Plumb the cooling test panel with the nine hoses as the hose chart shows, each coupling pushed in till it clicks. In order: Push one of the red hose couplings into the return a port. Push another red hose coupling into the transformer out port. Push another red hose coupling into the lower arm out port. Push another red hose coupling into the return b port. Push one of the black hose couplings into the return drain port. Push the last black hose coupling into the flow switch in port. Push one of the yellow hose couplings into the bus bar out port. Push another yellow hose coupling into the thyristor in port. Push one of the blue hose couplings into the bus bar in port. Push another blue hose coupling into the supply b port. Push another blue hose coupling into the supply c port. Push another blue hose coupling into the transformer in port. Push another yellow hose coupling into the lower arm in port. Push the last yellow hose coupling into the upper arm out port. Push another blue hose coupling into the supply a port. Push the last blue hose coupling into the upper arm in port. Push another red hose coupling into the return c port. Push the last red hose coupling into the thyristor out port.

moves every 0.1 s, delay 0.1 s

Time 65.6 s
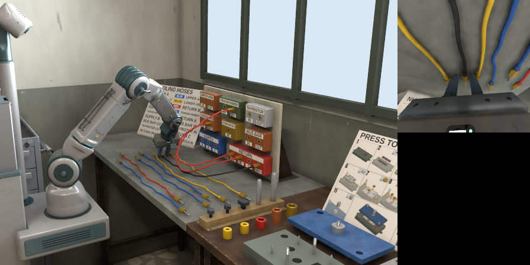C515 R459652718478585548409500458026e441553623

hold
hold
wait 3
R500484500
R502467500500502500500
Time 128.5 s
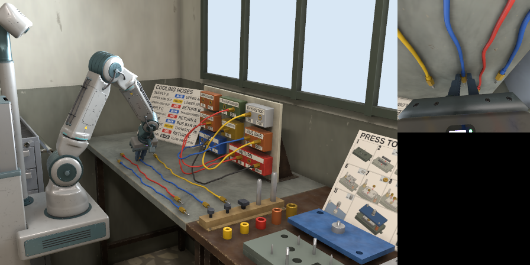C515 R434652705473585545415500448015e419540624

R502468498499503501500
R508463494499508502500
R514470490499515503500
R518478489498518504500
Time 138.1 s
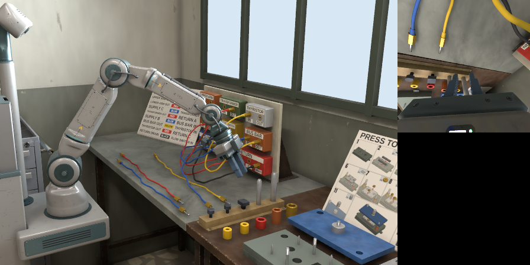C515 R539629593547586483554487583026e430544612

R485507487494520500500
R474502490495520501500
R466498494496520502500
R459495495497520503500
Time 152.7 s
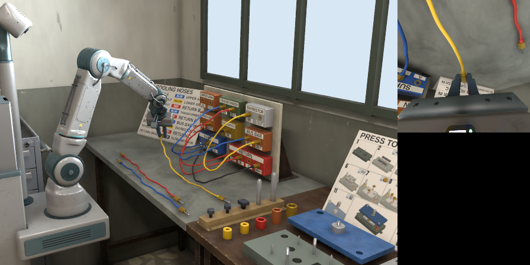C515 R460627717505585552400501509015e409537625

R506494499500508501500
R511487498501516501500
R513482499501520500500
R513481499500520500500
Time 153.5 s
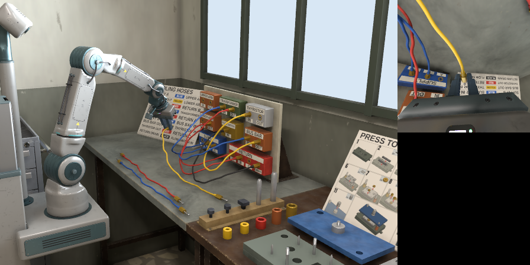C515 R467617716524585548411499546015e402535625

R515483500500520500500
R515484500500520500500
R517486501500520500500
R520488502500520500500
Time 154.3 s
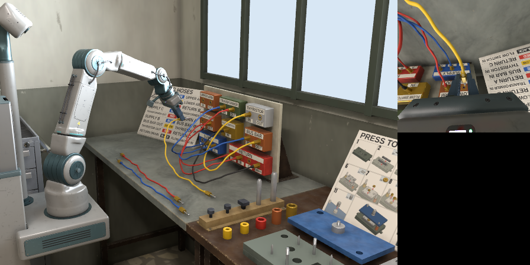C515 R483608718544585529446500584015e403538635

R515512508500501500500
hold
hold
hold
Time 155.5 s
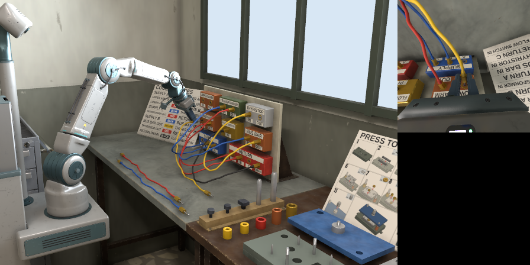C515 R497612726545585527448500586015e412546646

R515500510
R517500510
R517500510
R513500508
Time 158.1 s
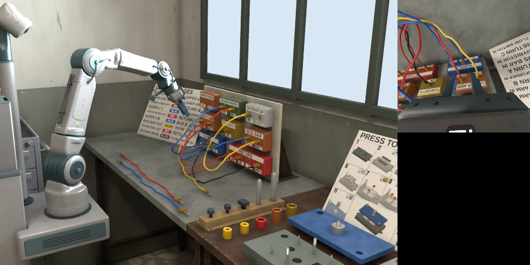C515 R486601707549585520464499593031e401537632

R481496443499518500500
R482496442500518500500
R484496442500518501500
R487498440499517501505
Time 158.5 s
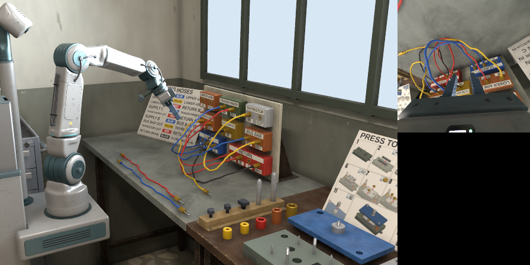C515 R479599683553584507488499599031e392532616

R491500440499516501500
R495502440499515501500
R501504440500514502500
R507507442500512503500
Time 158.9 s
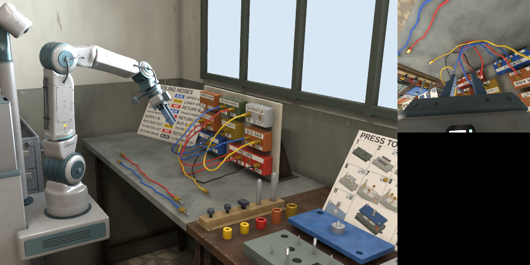C515 R475599659552585496510499600036e385530602

R513509444500510503500
R519511446500508503500
R524513449500507503503
R528516452500507502500
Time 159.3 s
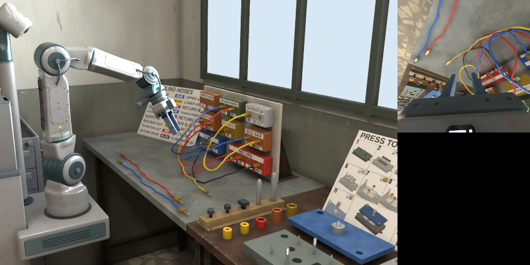C515 R482603636548587490523499597036e382531595

R530519454500507502500
R531522456500509501500
R533525459500511500503
R534529463499513499503
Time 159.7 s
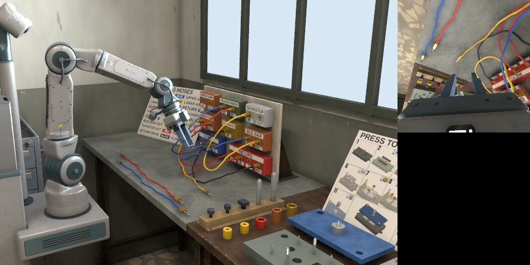C515 R494612617544589485534499594038e388530601

R534533467499516498495
R533537472498518497500e543513543
R532539477498519496500e546518546
R524537489497517496500
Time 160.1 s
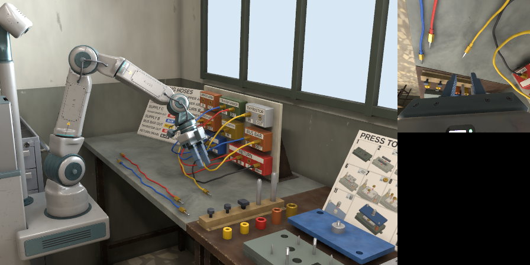C515 R508626604541587473555500583034e403533616

R511533505498514497500
R496526521499509498500
R486518530
R486509525499501499500
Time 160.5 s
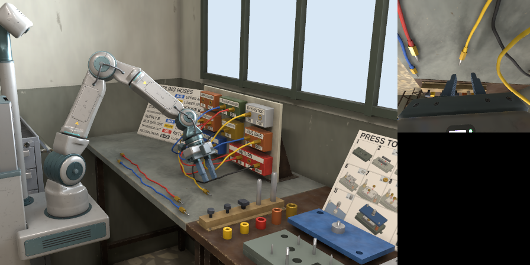C515 R511638607538585464569500573034e415540631

R492504514
hold
hold
hold
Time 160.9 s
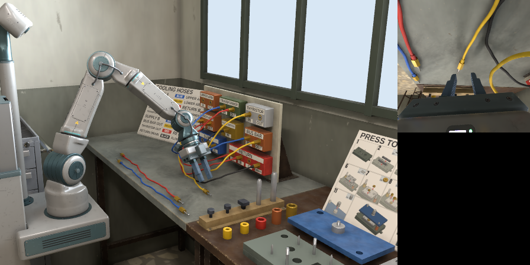C515 R508640612539585463569500572034e412541635

R500509496501499501500
R501519493501498501500
R501523493
R500520497500499500500
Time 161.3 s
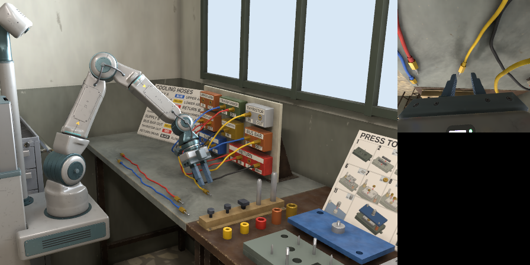C515 R508644610539585465568500573034e414542635

R500516499
R500513499
R500508500
hold
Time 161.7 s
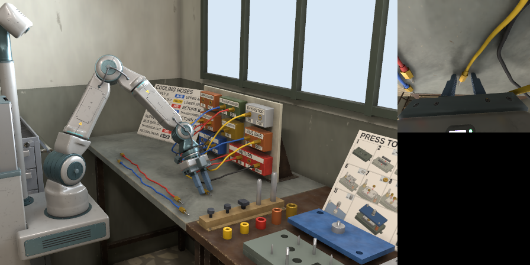C515 R508651610539585465567500574034e418545638

hold
R500501500500500500466
hold
hold
hold
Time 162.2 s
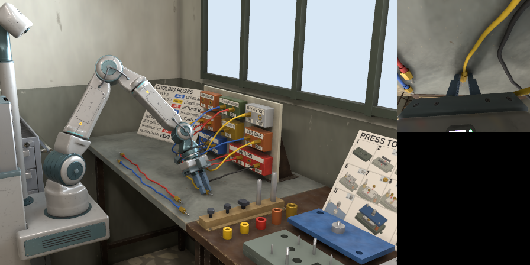C515 R508651609539585465567500574014e419545639

hold
hold
hold
hold
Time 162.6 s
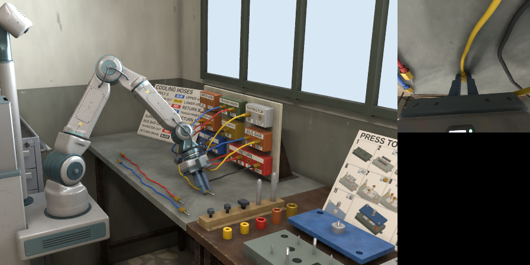C515 R508651609539585465568500574013e419545639

hold
hold
hold
hold
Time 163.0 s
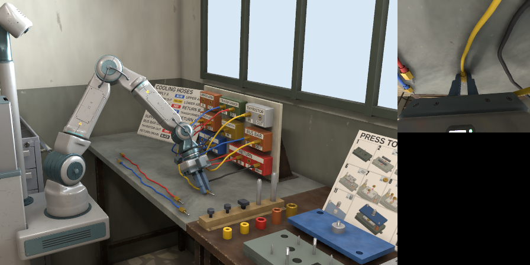C515 R508651609539585465568500574013e419545639

hold
R500500500500500501514
R500500500500500501510
R499500502500499500500
R497501502
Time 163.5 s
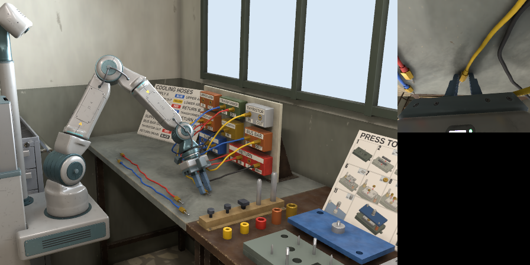C515 R508651610538585465567500574023e419545638

R497501502500500500477
hold
hold
hold
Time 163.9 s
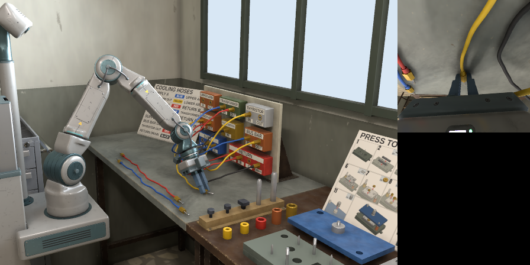C515 R507651610539585465567500574013e418545639

hold
hold
hold
hold
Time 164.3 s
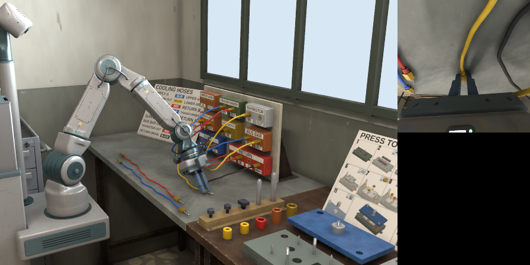C515 R507651610539585465567500574013e418545639

hold
R500499500500500500520
R499498500
R497498502
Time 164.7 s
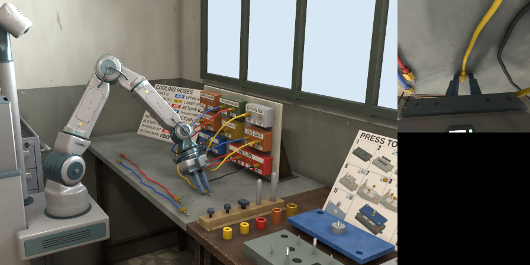C515 R507651610539585465567500574033e418545639

R495498504
R496499504
hold
hold
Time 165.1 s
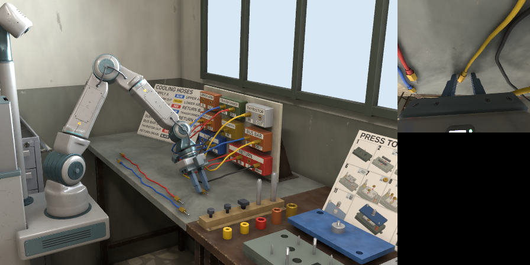C515 R506651611539585465567500574033e416544639

hold
hold
hold
hold
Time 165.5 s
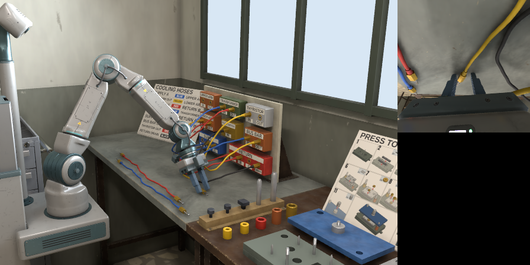C515 R506651611539585465567500574033e416544639

R499500500500507500500
R499500500500515500500
R499501501500518500500
R498501501500517500496
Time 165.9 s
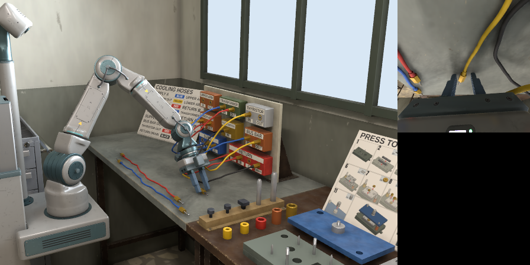C515 R506651611534585460577500564033e417545642

R498501500500511500500
R499502500
hold
hold
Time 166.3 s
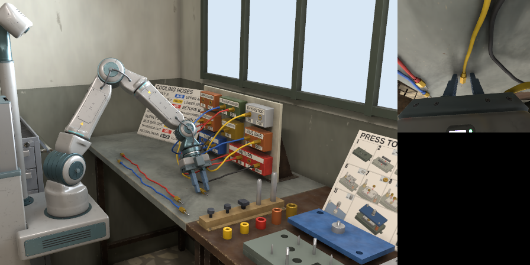C515 R505651612528585456584500554029e418548646

R500500500500500500471
hold
hold
hold
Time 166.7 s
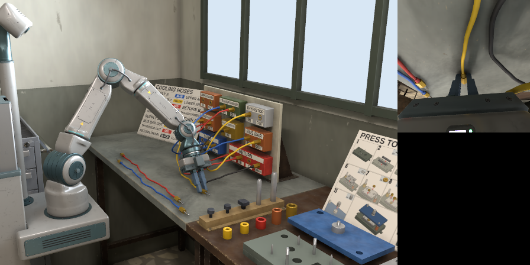C515 R505651612529585456584500554013e418548646

hold
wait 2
R501484499
R503468496
R509464484
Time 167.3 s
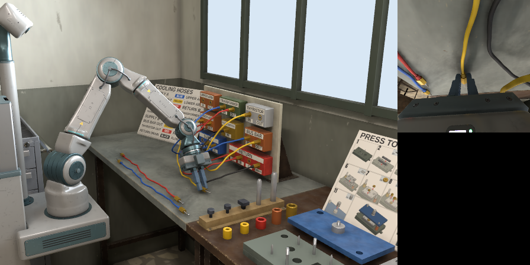C515 R505647611529585456584500554013e418547645

R516472472
R516476466503497502500
R511477468505494504500
R505484479504495503500
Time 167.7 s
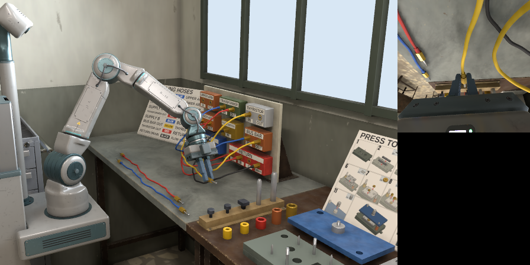C515 R511635601528587459583500556013e417543636

R502495492
R500500500500499500500
hold
hold
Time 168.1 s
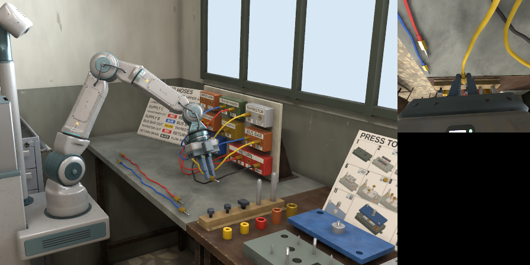C515 R511633597528588462581500559013e417541629

hold
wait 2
R494491498504495503500
R486482497508490507500
R479475499511487509500
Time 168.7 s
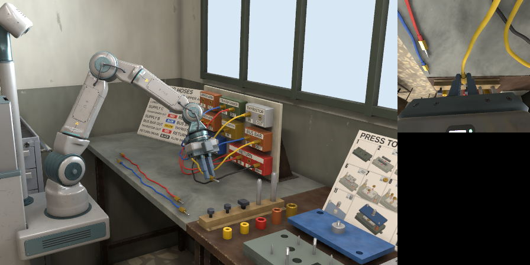C515 R511632597527589464579500561013e416540627

R477475506510486509500
R474474515508484509500
R470472523506483508500
R469472533504483505500
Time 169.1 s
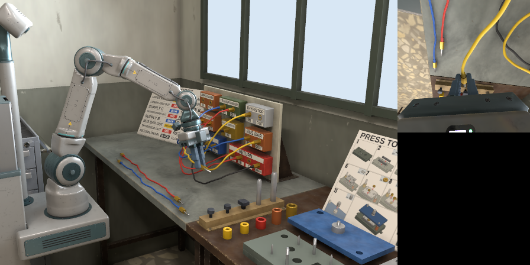C515 R501622599521596482566500575013e407534615

R469473540502483503500
R471475544500484500500
R473477546499486498500
R475479547498487497500
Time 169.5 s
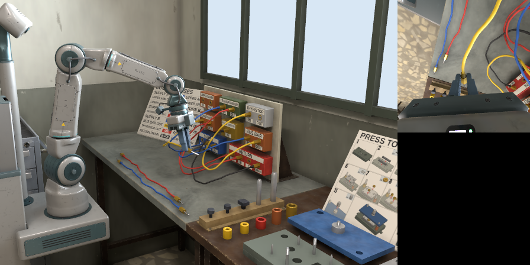C515 R489611614521597489546500589013e393531606

R476480548498487496500
R477480548498487495500
R477480548499487495500
R477480548499488495500
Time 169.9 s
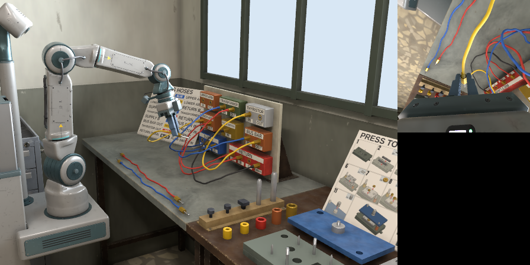C515 R479602633528595491529500596013e385530599

R477481548499488495500
R477481549500487494500
R478481549500487494500
R481480550500487494500
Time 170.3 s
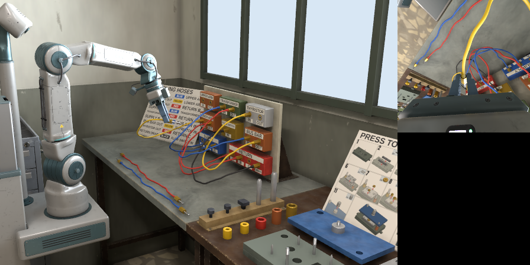C515 R469594654537593496512500599013e382530598

R484480551500486495500
R490481553501484495500
R497482553501482495500
R510485549501481496500
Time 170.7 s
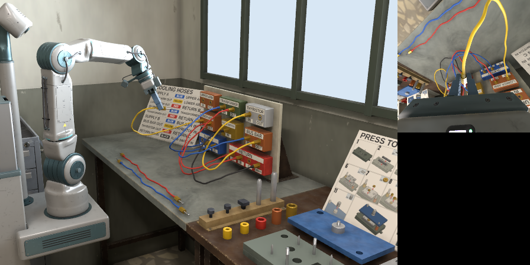C515 R462586675545589504491500600013e384530602

R524488543501481498500
R537492535501482499500
R544497529501483500500
R545502524500485500500
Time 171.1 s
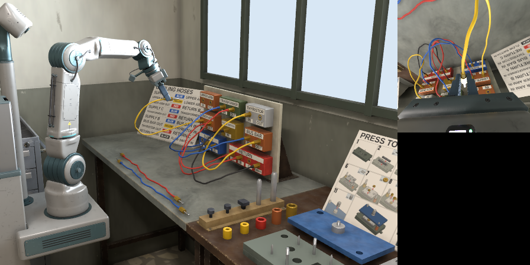C515 R470581693545588516465500594013e390531614

R543506521500488500500
R536511519501493500500
R531515517501496500500
R527518515
